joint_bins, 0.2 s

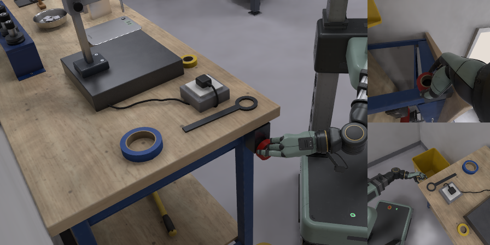R joints 23 68 20 20 -93 -62 63, 428 -380 790, -39 -77 -51, 65 -62 44, 37, tips 15 10 124, 15 80 125, 6 45 63, -11 43 56. Torso joints 511. Camera 1287 -355 1606, -74 -23 -63, -22 97 -11

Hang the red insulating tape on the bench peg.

128 128 128 128 128 128 128 102 128 122 128 128 133 128 128 128 128 128 128 128 128
